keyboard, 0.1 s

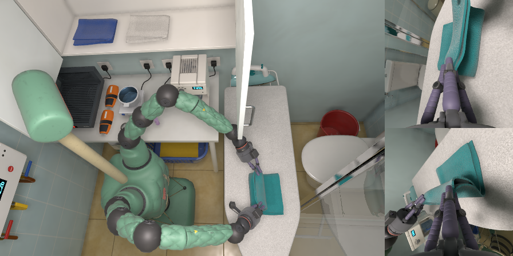R 157 1294 208, 54 66 53, 16 53 -83, 9. L 162 1295 370, 46 64 -61, -86 17 -47, 10. Camera 2297, -11 89 43, 99 12 0

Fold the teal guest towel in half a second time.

R> a16 r2 w1 l2 x9 L> a15 r1 w1 l2 x10
